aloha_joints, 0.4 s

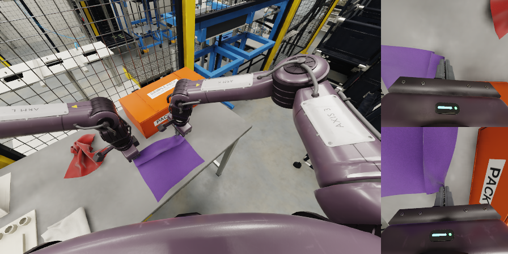R joints 94 11 -113 83 -58 -2 36, 532 16 51, 18 13 -97, 78 59 22, 2. L joints 102 47 -122 114 -66 -6 102, 425 214 50, 6 4 -100, 79 60 7, 2. Torso joints 768. Base. Head -6 53. Camera 131 -6 621, 60 -6 -80, -10 -100 0
[1.776, 0.822, -2.126, 1.992, -1.154, -0.103, 1.774, 0.02, 1.644, 0.195, -1.977, 1.455, -1.009, -0.027, 0.626, 0.02, 0.768, 0.000, 0.000, 0.000, -0.099, 0.919]

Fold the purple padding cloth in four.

[1.844, 0.796, -2.104, 2.167, -1.230, -0.144, 1.973, 0.00, 1.707, 0.327, -1.940, 1.684, -1.048, -0.077, 0.694, 0.01, 0.768, 0.000, 0.000, 0.000, -0.098, 0.919]
